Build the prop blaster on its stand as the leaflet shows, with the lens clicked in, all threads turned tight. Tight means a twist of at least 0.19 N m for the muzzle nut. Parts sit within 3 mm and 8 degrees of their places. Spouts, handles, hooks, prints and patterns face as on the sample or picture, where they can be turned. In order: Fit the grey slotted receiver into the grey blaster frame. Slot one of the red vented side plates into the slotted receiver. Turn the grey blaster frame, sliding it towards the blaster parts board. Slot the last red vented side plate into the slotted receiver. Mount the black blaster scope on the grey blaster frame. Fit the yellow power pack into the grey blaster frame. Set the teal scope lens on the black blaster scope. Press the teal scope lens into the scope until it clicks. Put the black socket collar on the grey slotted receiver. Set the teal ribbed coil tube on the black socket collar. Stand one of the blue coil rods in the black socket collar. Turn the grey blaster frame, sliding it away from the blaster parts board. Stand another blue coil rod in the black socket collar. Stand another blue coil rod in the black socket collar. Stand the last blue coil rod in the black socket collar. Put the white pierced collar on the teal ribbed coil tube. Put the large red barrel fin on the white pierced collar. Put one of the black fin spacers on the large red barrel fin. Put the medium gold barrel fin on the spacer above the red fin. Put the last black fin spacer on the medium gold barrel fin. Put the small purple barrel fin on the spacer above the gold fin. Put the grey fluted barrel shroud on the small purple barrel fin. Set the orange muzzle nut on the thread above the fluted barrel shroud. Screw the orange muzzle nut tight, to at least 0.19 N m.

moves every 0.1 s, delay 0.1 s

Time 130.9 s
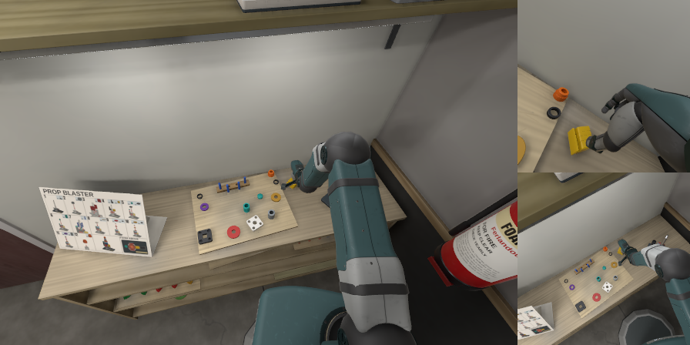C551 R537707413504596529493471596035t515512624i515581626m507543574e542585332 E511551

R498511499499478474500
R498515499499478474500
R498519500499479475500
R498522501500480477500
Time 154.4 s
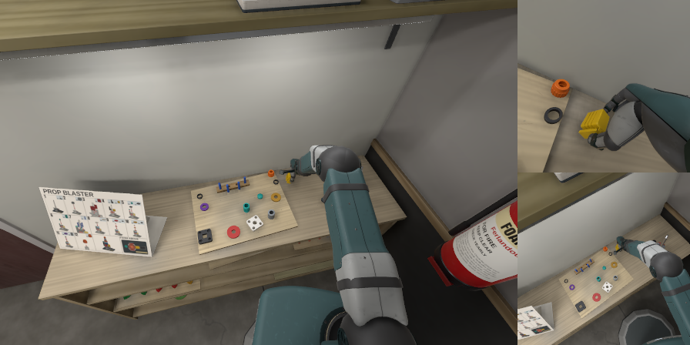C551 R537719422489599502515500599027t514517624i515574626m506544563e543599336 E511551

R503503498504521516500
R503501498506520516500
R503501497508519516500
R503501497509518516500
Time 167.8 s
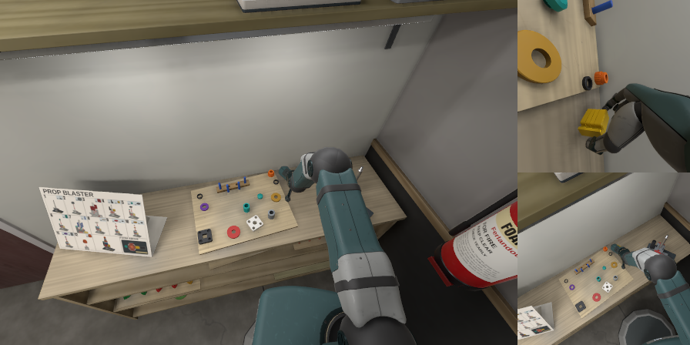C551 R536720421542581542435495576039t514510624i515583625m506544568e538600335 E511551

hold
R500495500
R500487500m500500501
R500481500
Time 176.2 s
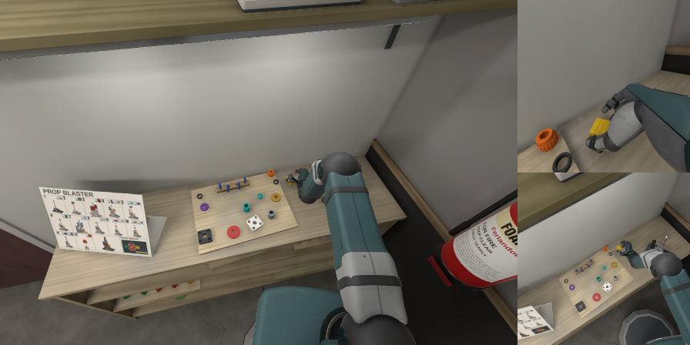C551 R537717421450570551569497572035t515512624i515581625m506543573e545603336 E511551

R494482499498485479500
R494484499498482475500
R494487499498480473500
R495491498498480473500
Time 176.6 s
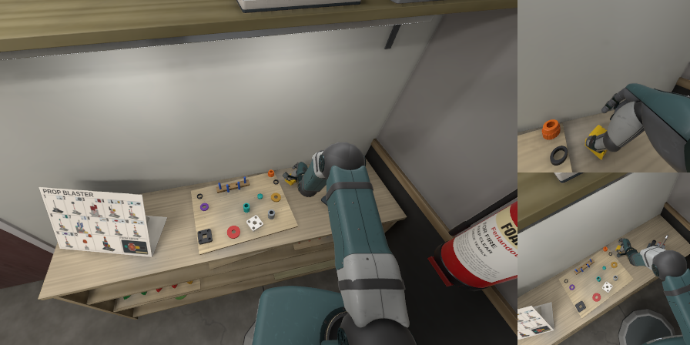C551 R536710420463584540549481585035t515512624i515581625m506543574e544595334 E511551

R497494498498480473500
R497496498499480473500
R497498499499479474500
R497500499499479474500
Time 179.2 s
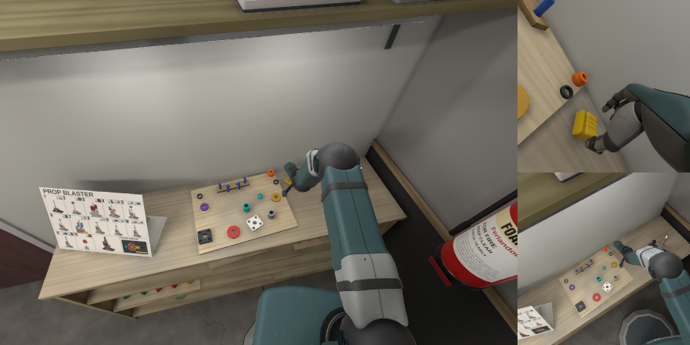C551 R538715419520593532469475592038t515511624i515583625m506543574e541595335 E511551

R507498499503528536500
R506502498503527536500
R506502499504526536500
R507503499505526537500
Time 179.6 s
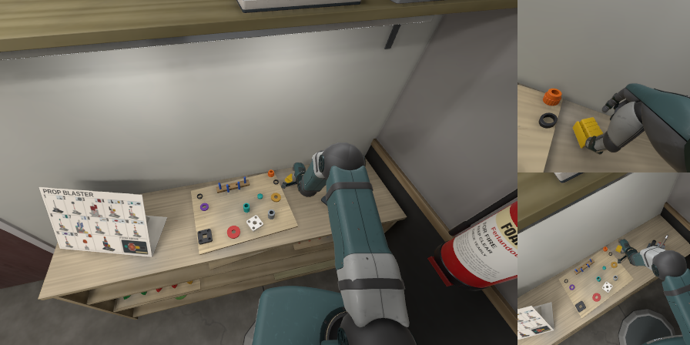C551 R539715418483592535523469592038t515511624i515583625m506543574e544596335 E511551

R507504498504525537500
R506504498504523535500
R505503498504520532500
R504503499503514524500
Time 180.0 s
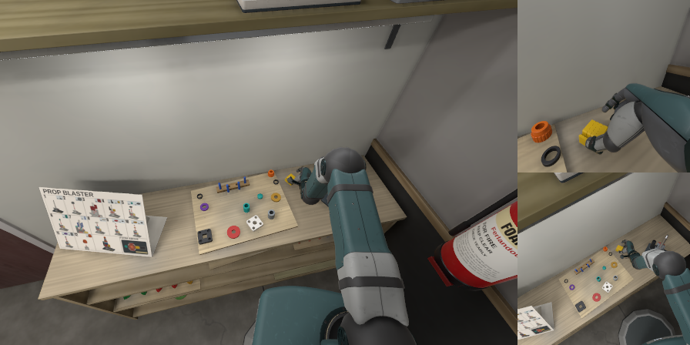C551 R540715418454572552565488575038t515511624i515583625m506543574e546601335 E511551

R503502499502509515500
R501501499501505508500
R500500500
hold
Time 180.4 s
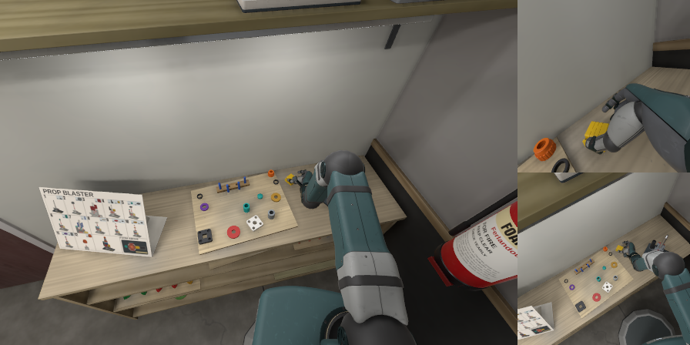C551 R541716418447561560575501566038t515511624i515583625m506543574e547603336 E511551

hold
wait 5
R500505500500499499500
R500511499499499498500
R499516498
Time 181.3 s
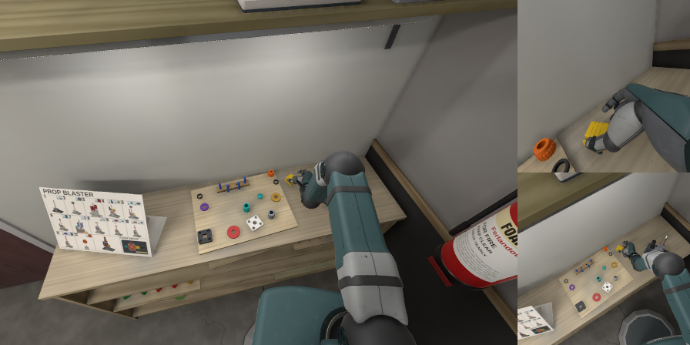C551 R541716419448561559575500566038t515511624i515583625m506543574e547604336 E511551

R500519498
R500516499499500500500
R500511500
R500505500
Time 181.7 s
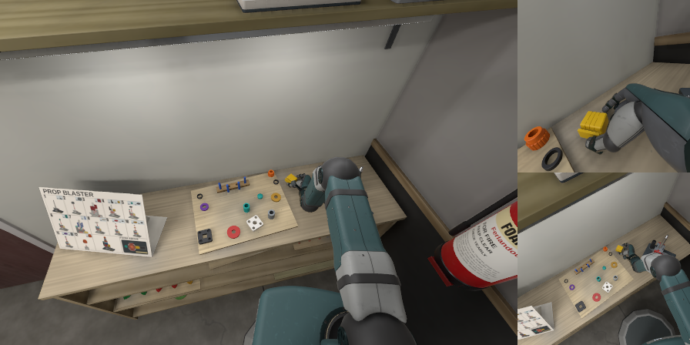C551 R541723418448562558574500567038t515511624i515583625m506543574e547610336 E511551

hold
hold
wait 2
Rt500505500i500495500
hold
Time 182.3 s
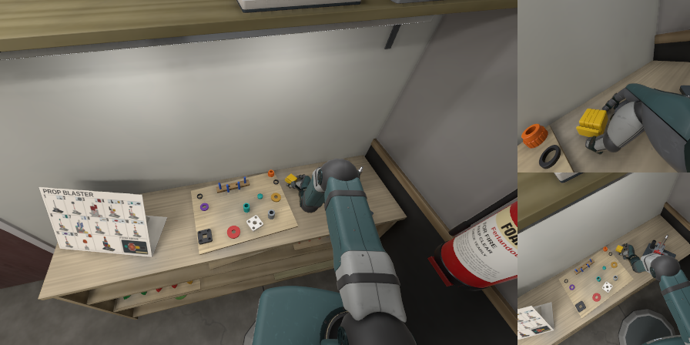C551 R540725418448563558574500567038t515511624i515583625m506543574e547612336 E511551

Rt500505500i500495500
Rt500504500i500495500
Ri500495500
Rt500504500i500495500
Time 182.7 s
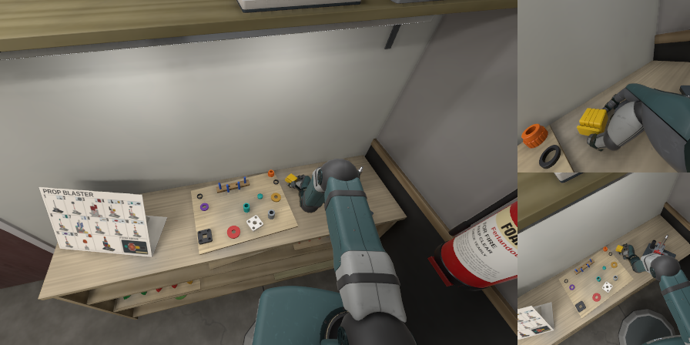C551 R540725418448563558574500567029t515516624i515577626m506543574e547611336 E511551

Rt500502500i500497500
Rt501508499i501492499m500500498
R501499500500500499500t501514497i501486497m500500497
R501492500500499499500t502516497i502485497m500500497
R500485500500498497500t502517497i502483496m500500497
R498482501499494490500t501517497m500500497
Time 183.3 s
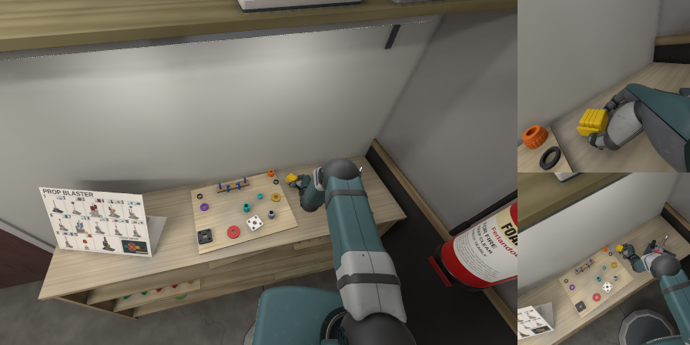C551 R541723418448563557574499567026t515518624i515574625m506543571e547610336 E511551

R497483502498488481500m500500497
R496484504497482472500m500500497
R494486504497478466500
R493489504498475463500t502517497m500500497
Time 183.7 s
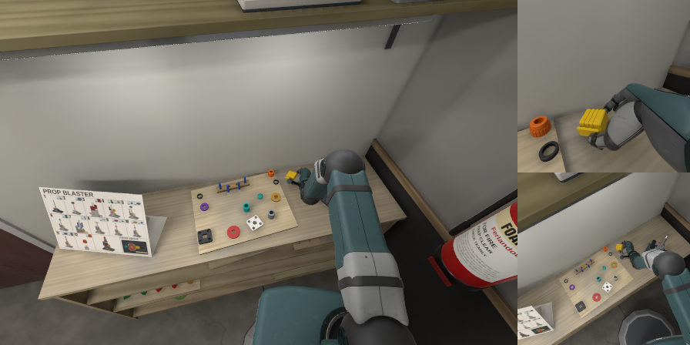C551 R540716419461580546556481581026t514518624i515574625m506543567e546602336 E511551

R493491504498474462500
R492493504497473462500
R492494503498473463500m500501498
R492495502498472463500
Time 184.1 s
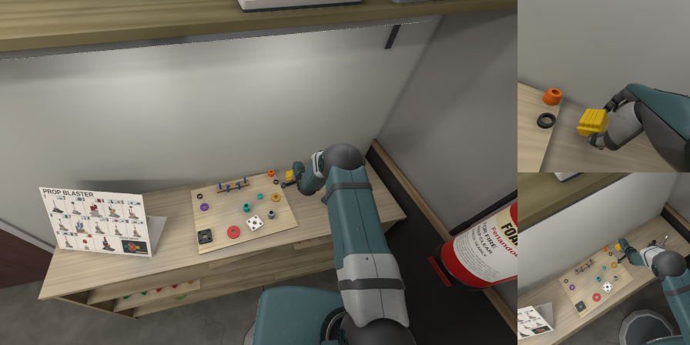C551 R538714420495594534505467594026t515518624i515574625m506543564e544596335 E511551

R492495502499472463500
R492497501499472464500
R493500500499473466500
R495503501500478473500
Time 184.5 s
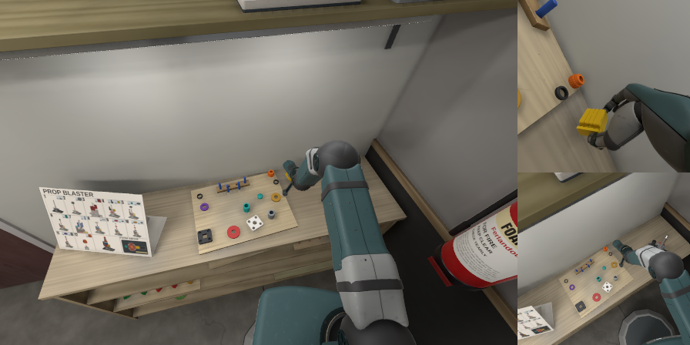C551 R537712420531587538452480586026t515518624i515574625m506544563e540593334 E511551

R496506500500484481500
R498511500500491489500
R499513499500495494500
R500508500
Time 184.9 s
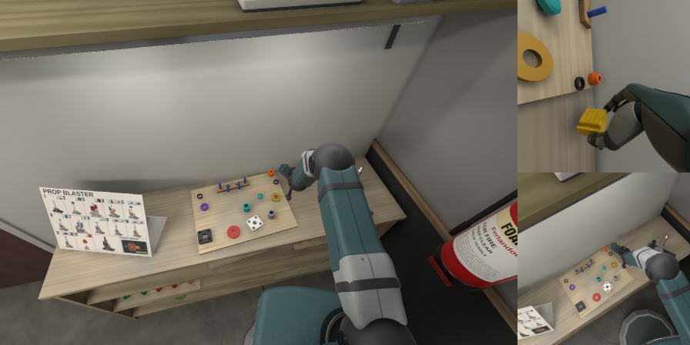C551 R536715421544578545433495574026t515518624i515574625m506544563e538596335 E511551

R500503500
hold
hold
hold
R500503500499500500500
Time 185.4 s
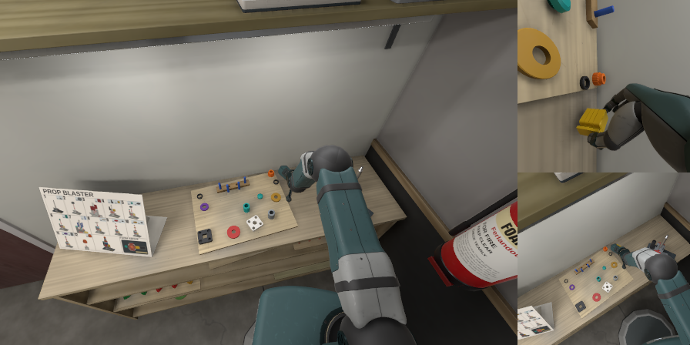C551 R536717421544577546432496573026t515518624i515574625m506544563e538598335 E511551

R500506500
R500507501499501501500
R500506501
hold
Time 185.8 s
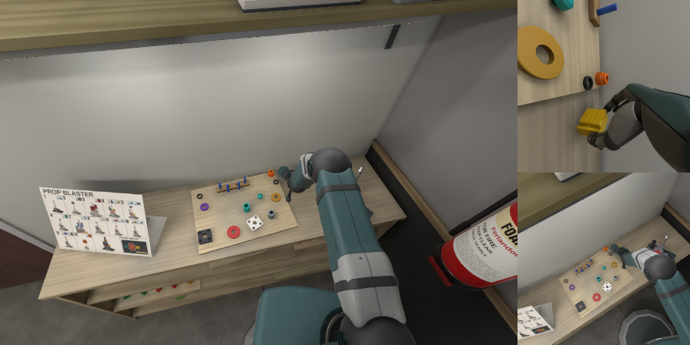C551 R536719421544578544432496574026t515518624i515574625m506544563e538600335 E511551

hold
R500502499
hold
Rt502513498i501488498m500501500
Rt501504500i501496500m500501500
Rt500499500i500501500m500499500
Rt500497500i500503500m500499500
Rt500495500i500505500
Rt501492500i500508500m500499505
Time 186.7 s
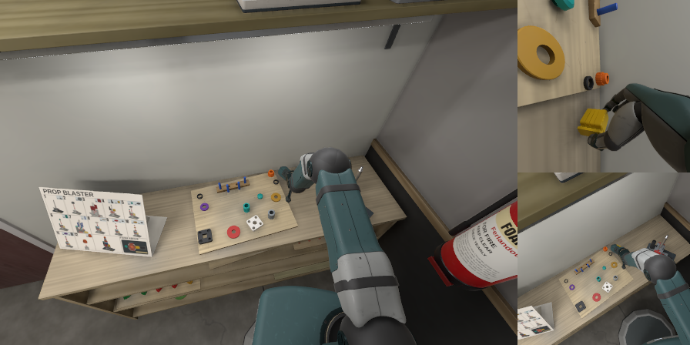C551 R536719421544578544432496574029t514516624i515576625m506544563e538600335 E511551

Rt501495500m500500506
R500500500m500500506
Ri500501500m500500506
Rm500500505
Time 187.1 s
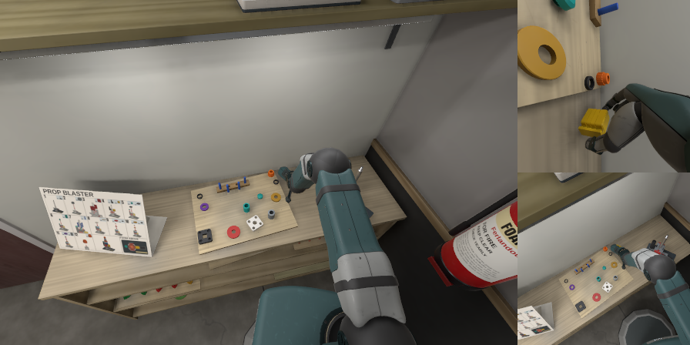C551 R536720421544578544432496574039t515510624i515583625m506544569e538601335 E511551

R500498500
R500491500t500501500m500500502
R500483500m500500501
R500480499
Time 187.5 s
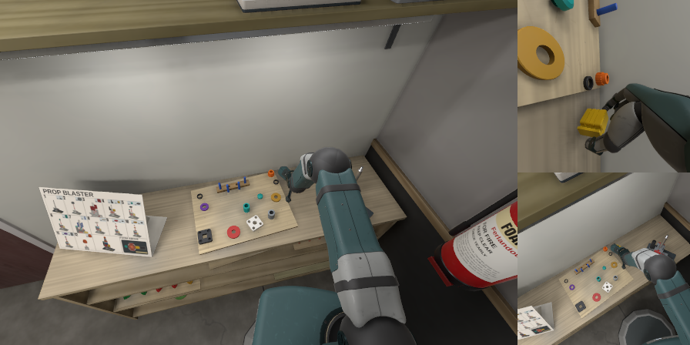C551 R536718421544578544432496574039t515510624i515584625m506543574e538599335 E511551

R500481500
R500489500
hold
hold
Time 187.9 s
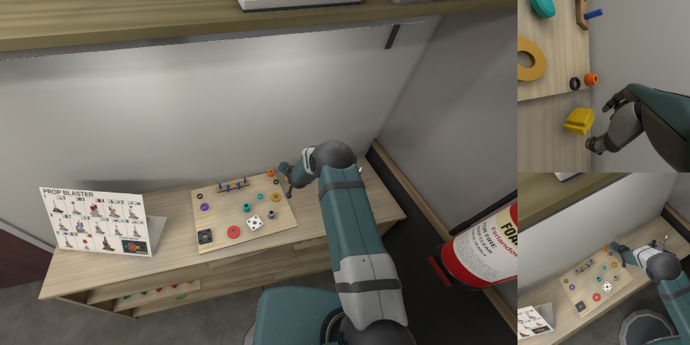C551 R536711421544578544432496574039t515510624i515584625m506543574e538593334 E511551

hold
hold
R500499502498499499500
R499498503496499498500
hold
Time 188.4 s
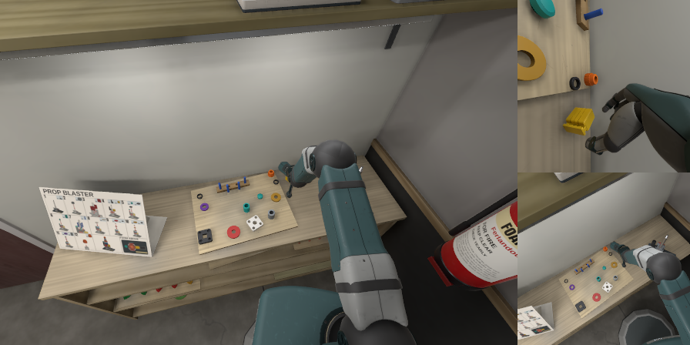C551 R536711422544579543432498573039t515510624i515584625m506543574e538593334 E511551

hold
R500500500500500500500
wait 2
R500505500
R500510500
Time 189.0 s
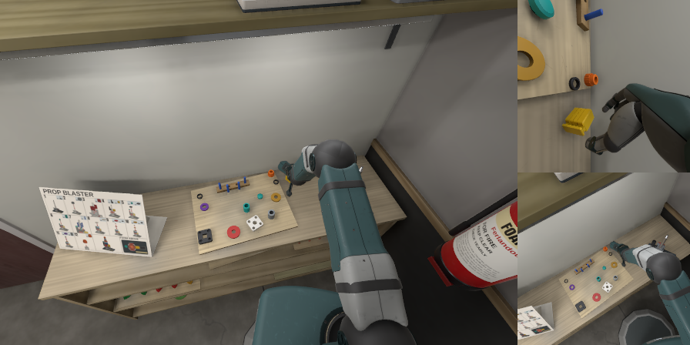C551 R536711422544579542432500573039t515510624i515584625m506543574e538593334 E511551

R500515500
R500517500
R500514500
R500510499
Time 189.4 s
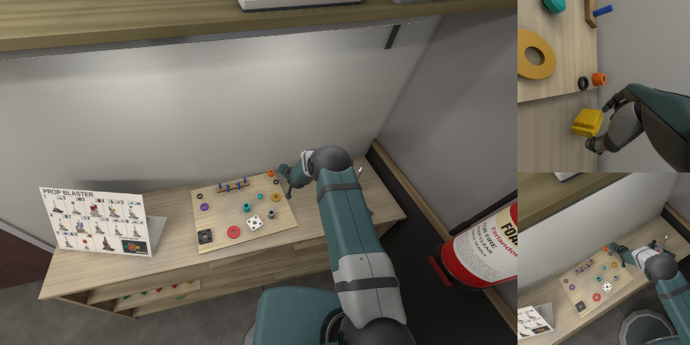C551 R536717422544579542432500573038t515510624i515584625m506543574e538598335 E511551

R500504500
hold
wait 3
Rt500505500i500495500
hold
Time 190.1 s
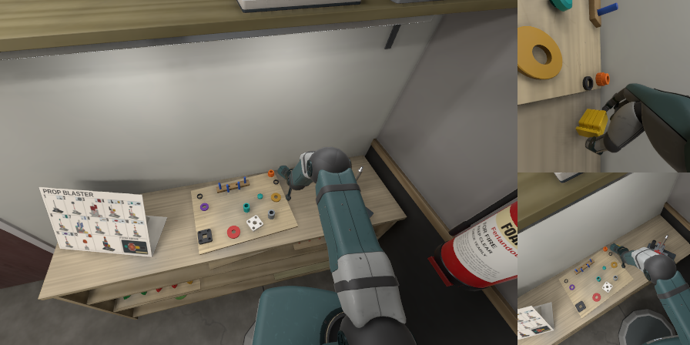C551 R536719422544579542432500573038t515510624i515583625m506543574e538600335 E511551

Ri500495500
Rt500504500i500495500
Ri500495500
Rt500504500i500495500
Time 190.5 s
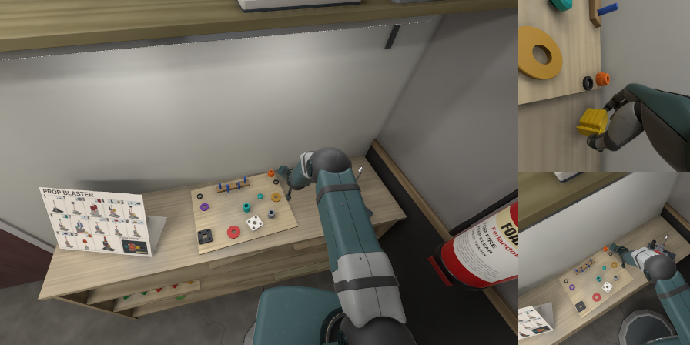C551 R536719422544579542432500573030t515516624i515577625m506543574e538600335 E511551

Rt500499500i500499500
Rt501504499i501496499
R500499500499501501500t501508499i501492499m500500497
R501499501496504504500t501510499i501491499
R501499502494508508500t500510499m500500497
R501499502491512512500i500491499m500500497
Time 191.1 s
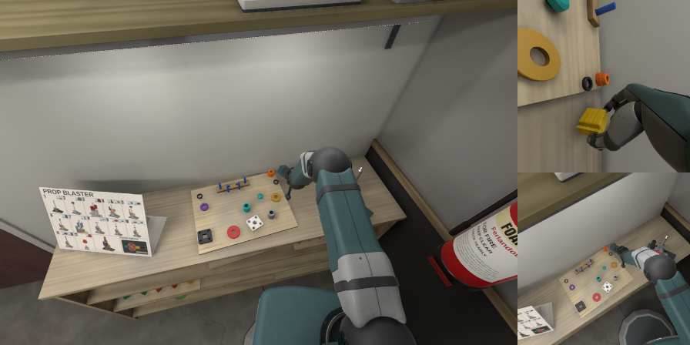C551 R536719422543581539433500575027t515517624i516574625m506543572e538599335 E511551

R502499503489516514500m500500497
R502499503490518516500i501490498m500500497
R502500503491519516500
R503500502493520515500t502510499m500500497
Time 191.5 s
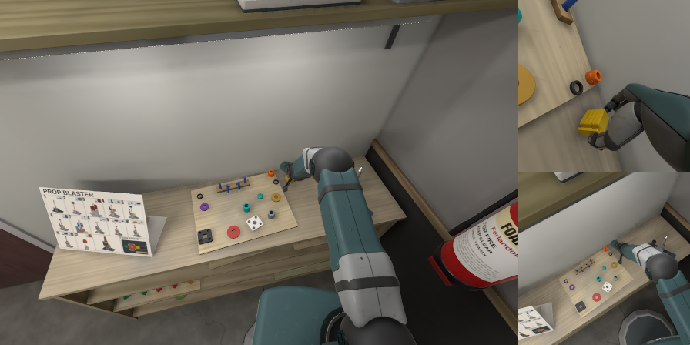C551 R536719422532593519451499587027t514517624i515574626m506543568e539599335 E511551

R503500502494520515500
R503501501496521515500t502509499m500500497
R503501501497521515500
R503501500498522515500
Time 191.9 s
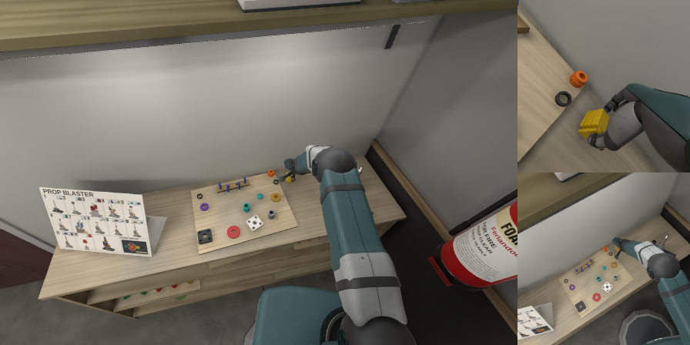C551 R536719423513599503479500598027t514517624i515574625m506544565e541600336 E511551

R503502500499522516500i501491499m500501499
R503502500501522516500
R503501500502521515500
R503500499504521515500
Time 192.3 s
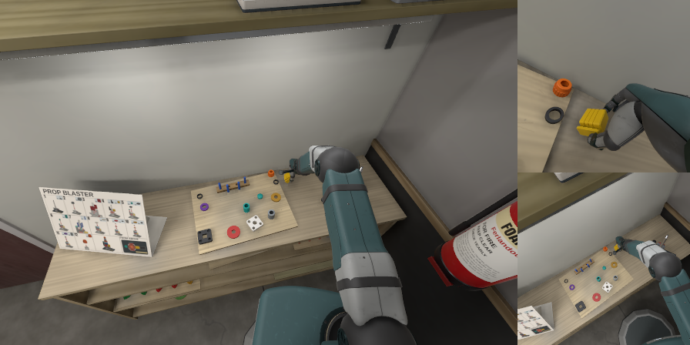C551 R537719422490600501512500599027t515517624i515574625m506544563e543600335 E511551

R504501498505520516500
R504501497506520516500
R503501497507519516500
R502501497509518516500
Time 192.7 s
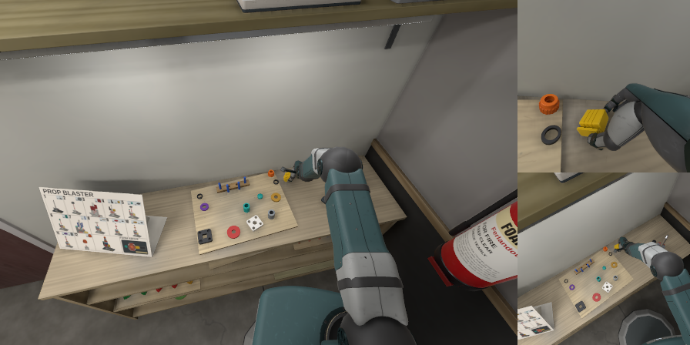C551 R537720422470594514541500591027t515517624i515574626m506544563e544600335 E511551

R502502497511517517500
R502502497513516517500
R502502496513514516500
R502502496512511514500
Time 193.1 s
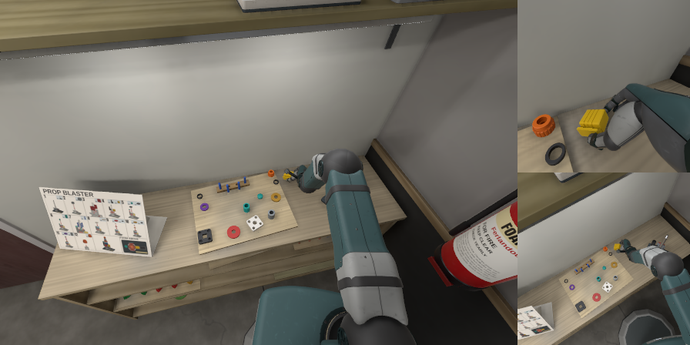C551 R538720422454581537563500578027t515517624i515574626m506544563e545602336 E511551

R501502498509507510500
R500501499505504506500
hold
hold
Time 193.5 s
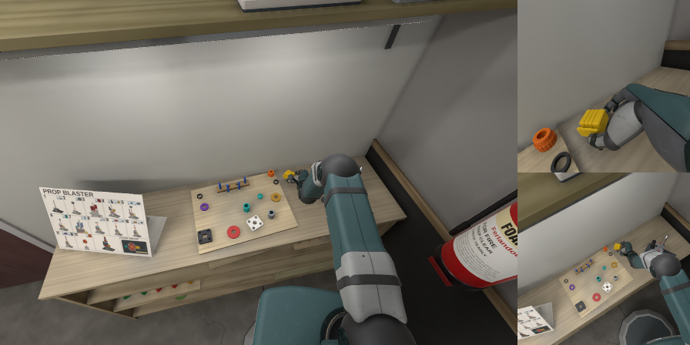C551 R538720421448567553571500570027t515517624i515574626m506544563e545607336 E511551

hold
hold
R500499500t500505499i500495499
R500498500t500499500i500499500
Rt500498500i500502500
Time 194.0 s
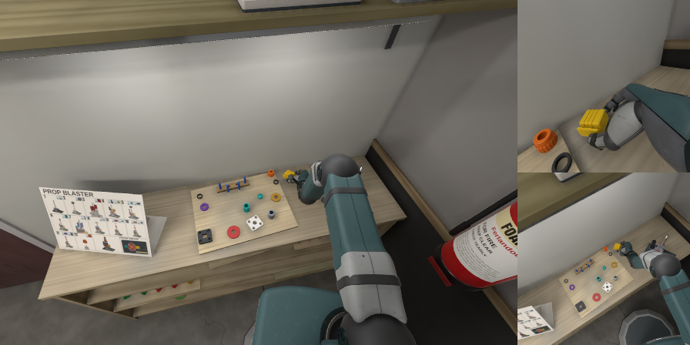C551 R538720422448567553572501570028t515517624i515574626m506544563e545607336 E511551

Rt500496500i500504500
Rt500495500i500507500m500499503
Rt500497500m500500506
Rt501500500i500503500m500499507
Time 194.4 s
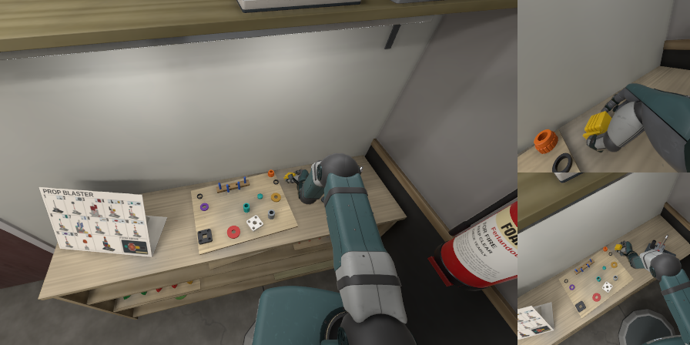C551 R538720422448567553572500570034t514513624i515578626m506544564e545606336 E511551

Rm500500506
Rm500500505
hold
R500499500500499499500t500499500i500501500
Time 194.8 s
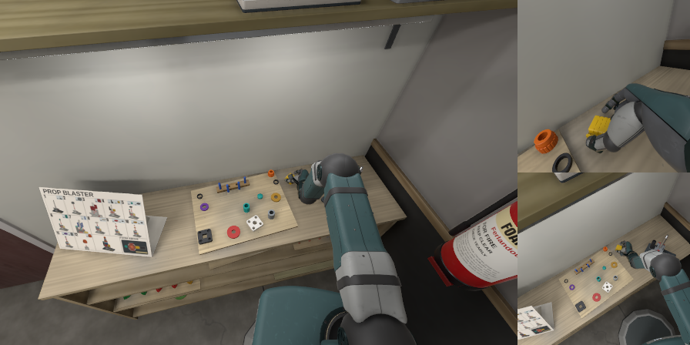C551 R538720422448567553572500570035t515512624i515581626m506544572e545606336 E511551

R500496500500496495500m500500501
R499492500500493489500
R497489499499487480500
R496488499499481472500
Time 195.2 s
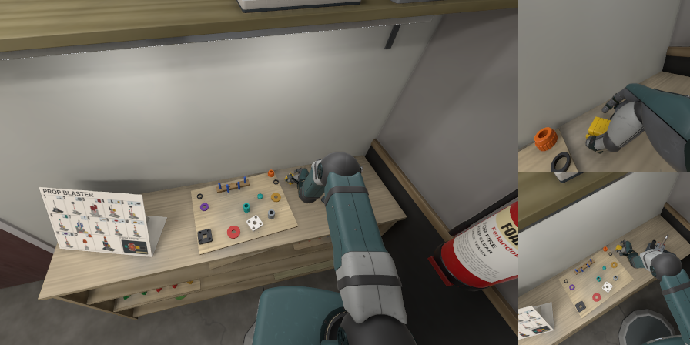C551 R538718422451571550568495573036t515512624i515582626m506544574e545604336 E511551

R495488501499477467500
R495491501498475465500
R495494501498474464500
R495496501499473463500
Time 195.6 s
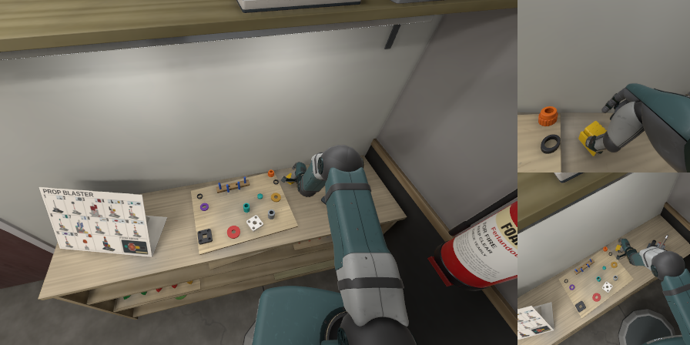C551 R537714421475590536533473590036t515512624i515582626m506544574e544598335 E511551

R495498501499473463500
R496499501500473464500
R496502500500473465500
R497503500500473465500
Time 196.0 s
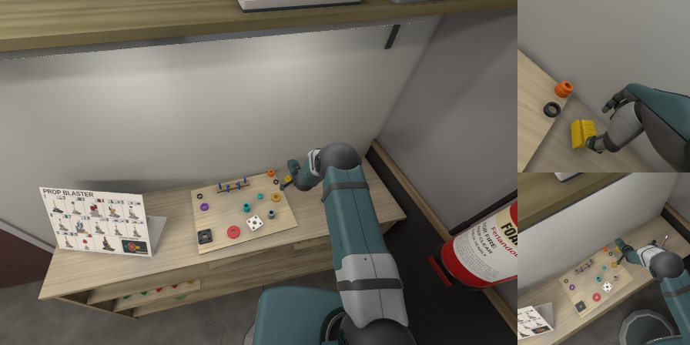C551 R537713421512594533480470593036t515512624i515582626m506544574e541595335 E511551

R498504501500474467500
R499504501501477470500
R499504500501482477500
R499503499500488485500
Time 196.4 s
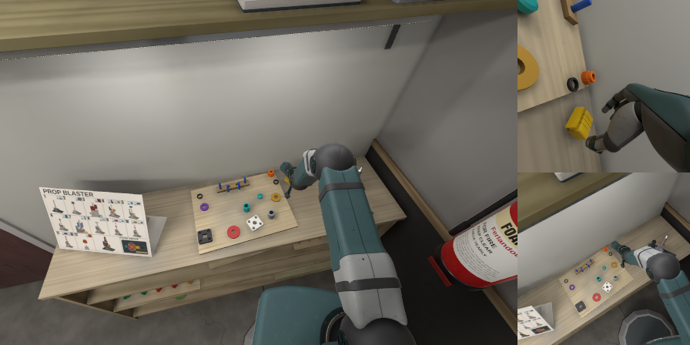C551 R537714422541580543437491577036t515512624i515582626m506544574e539596335 E511551

R500502500500494493500
hold
hold
hold
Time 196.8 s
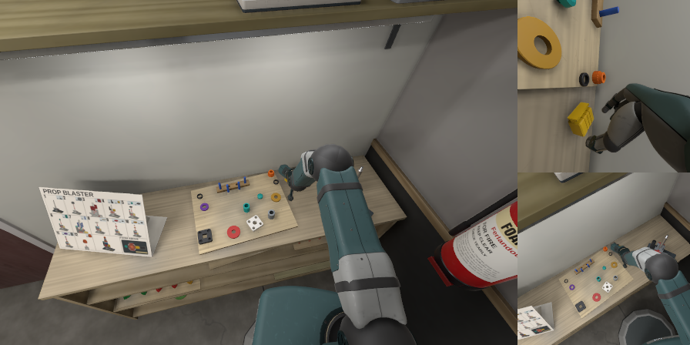C551 R537715422547574548428500570036t515512624i515582626m506544574e538597335 E511551

hold
R500505500
R500511500
R500517500
R500519500500500500500
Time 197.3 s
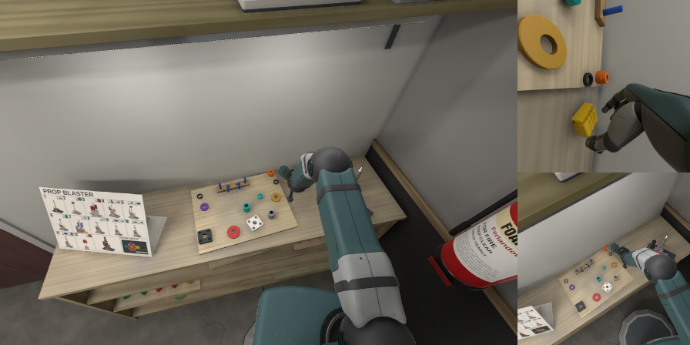C551 R537718422547574548428500570036t515512624i515582626m506544574e538599335 E511551

R500516500
R500511500
R500505500
hold
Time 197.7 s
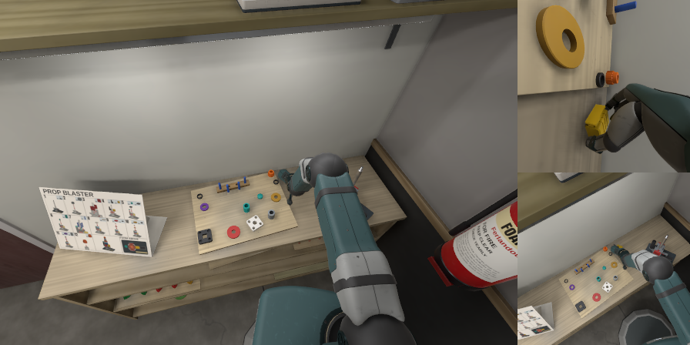C551 R537724422547574548428500570036t515512624i515582626m506544574e538606336 E511551

R500500500
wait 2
Rt500505500i500495500
R499499500
Rt500505500i500495500
Rt500504500i500494500
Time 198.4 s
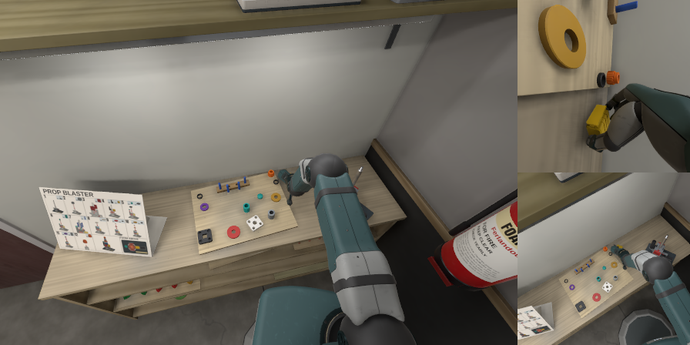C551 R537724422547574548428500570031t515515624i515578626m506544574e538606336 E511551

Rt500504500i500494500
Rt500504500i500494500
Rt500502500i501496499
Rt500508499i501491498m500500498
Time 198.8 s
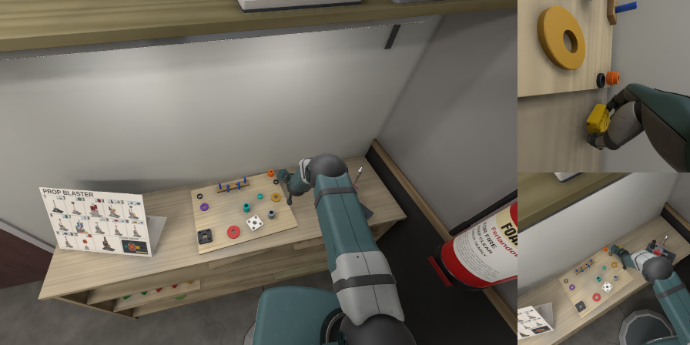C551 R537724422547574548428500570026t515517625i515574626m506544574e538606336 E511551

R500499500t501514498i502486497m500500497
R501493500t501515497m500500497
R501486500500502502500t501516497i502485497m500500497
R501484499500507509500i501485497m500500497
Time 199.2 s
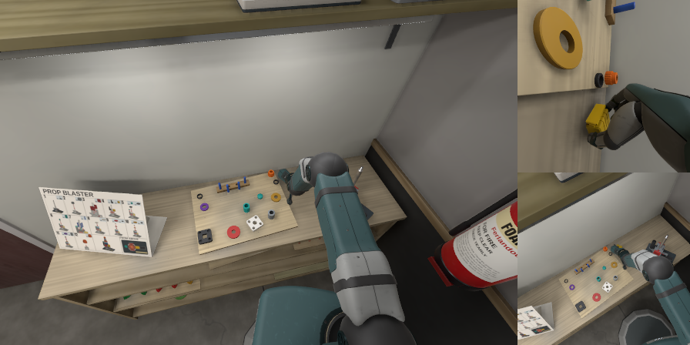C551 R537722422547574548429500570025t516518624i516572625m506544571e538605336 E511551

R502485499499513516500m500500497
R504489499499519524500m500500497
R506491498499524530500
R507494497499527534500m500500497
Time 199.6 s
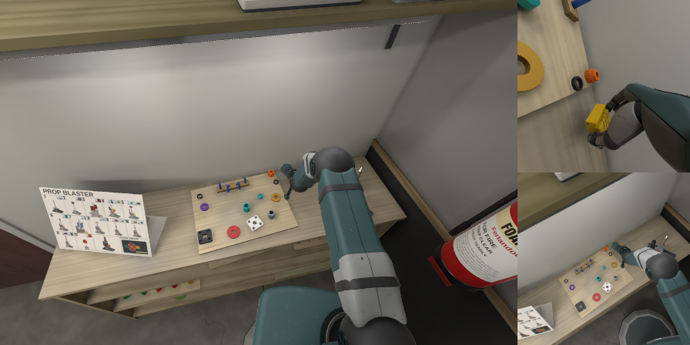C551 R537718421534586538448483584025t516519624i515572625m506544567e539599335 E511551

R507495497499528535500
R507497496499529536500m500500497
R507497496500529536500
R508498495501529536500
